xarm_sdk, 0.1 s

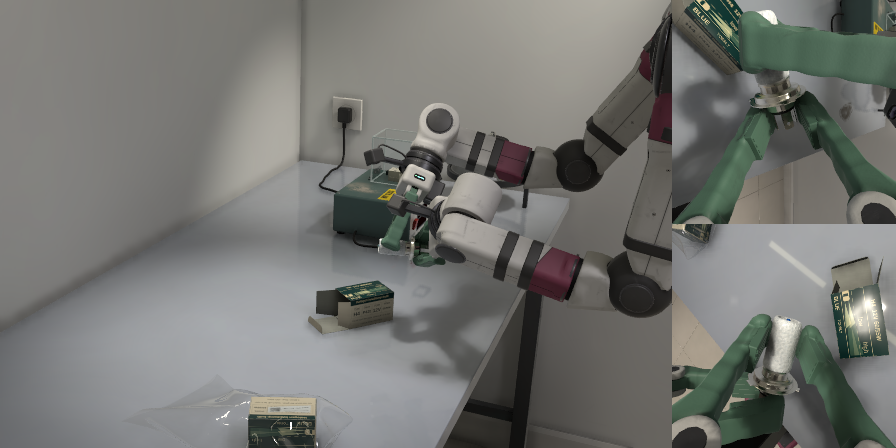R 479 22 155, 14 61 -78, 39 -76 -52, 23. L 428 7 148, 48 -61 -63, 22 -61 76, 20. Camera 76 1255 650, 35 -87 -34, -92 -38 3
right.set_servo_cartesian([479.5, 21.9, 154.7, -146.4, -20.1, 14.0])
right.set_gripper_position(193)
left.set_servo_cartesian([427.6, 7.0, 147.6, 129.5, -9.2, 30.4])
left.set_gripper_position(166)

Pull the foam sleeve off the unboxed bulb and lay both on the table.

right.set_servo_cartesian([486.0, 24.6, 154.6, -146.4, -20.1, 13.9])
right.set_gripper_position(169)
left.set_servo_cartesian([427.6, 7.0, 147.5, 129.5, -9.2, 30.5])
left.set_gripper_position(3)
